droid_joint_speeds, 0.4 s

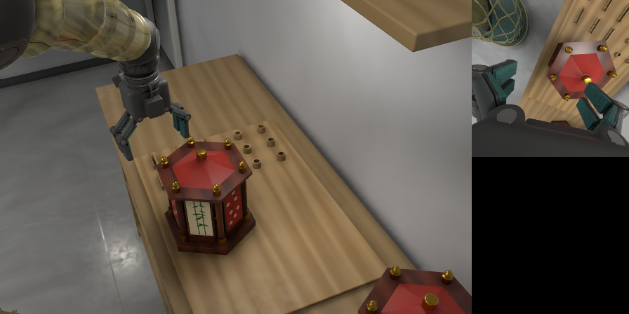R joints 150 34 31 124 -53 -56 -34, 590 -185 317, 0 0 -100, 100 -6 0, 112. Torso joints 642. Base. Camera 274 -974 974, 41 64 -65, 81 -58 -5

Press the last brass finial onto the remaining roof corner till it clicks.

done
